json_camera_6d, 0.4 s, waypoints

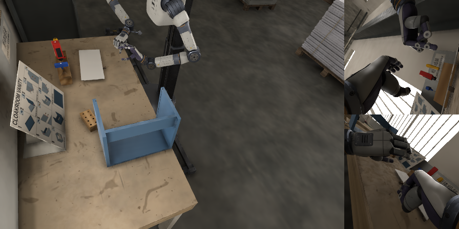R -391 -471 1580, -30 88 37, -21 32 -92, 0, tips 21 44 80, 17 46 124, 6 44 74, -10 40 66, -22 39 60. L -350 -426 1471, -87 29 -41, 17 94 29, 65, tips 15 -9 125, 21 -90 126, 4 -88 125, -12 -88 122, -27 -86 110. Base. Camera 1888, 16 -63 -76
{"right": {"position": [-0.391, -0.471, 1.580], "rotation": [0.931, 0.353, -0.092, -0.213, 0.321, -0.923], "gripper": 0.000, "thumb": [0.021, 0.044, 0.080], "index": [0.017, 0.046, 0.124], "middle": [0.006, 0.044, 0.074], "ring": [-0.010, 0.040, 0.066], "little": [-0.022, 0.039, 0.060]}, "left": {"position": [-0.350, -0.426, 1.471], "rotation": [-0.465, -0.185, 0.866, 0.172, 0.940, 0.293], "gripper": 0.065, "thumb": [0.015, -0.009, 0.125], "index": [0.021, -0.090, 0.126], "middle": [0.004, -0.088, 0.125], "ring": [-0.012, -0.088, 0.122], "little": [-0.027, -0.086, 0.110]}, "base": [0.000, 0.000, 0.000]}

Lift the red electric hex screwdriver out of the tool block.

{"right": {"position": [-0.391, -0.471, 1.580], "rotation": [0.931, 0.353, -0.092, -0.213, 0.321, -0.923], "gripper": 0.000, "thumb": [0.021, 0.044, 0.080], "index": [0.017, 0.049, 0.124], "middle": [0.006, 0.043, 0.075], "ring": [-0.010, 0.040, 0.067], "little": [-0.022, 0.039, 0.060]}, "left": {"position": [-0.496, -0.433, 1.406], "rotation": [-0.305, 0.286, 0.908, 0.432, 0.891, -0.136], "gripper": 0.066, "thumb": [0.015, -0.006, 0.125], "index": [0.021, -0.088, 0.126], "middle": [0.004, -0.087, 0.125], "ring": [-0.013, -0.088, 0.122], "little": [-0.028, -0.090, 0.109]}, "base": [0.000, 0.000, 0.000]}
